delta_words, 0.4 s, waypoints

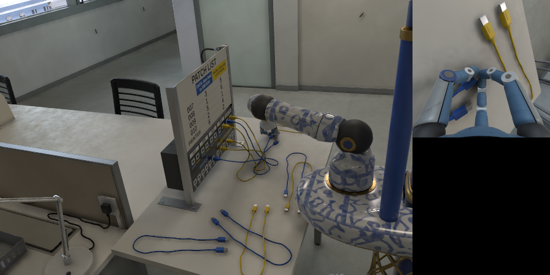R 228 921 1696, 22 85 47, 97 -26 1, 4, tips 0 -13 145, 3 2 141, -10 8 145. Base. Camera 938, -6 47 88, 99 12 0

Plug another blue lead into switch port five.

R left 1 down 2 away 4 tipaway 0 close 4t500506497i498499498m507488494 B500500500
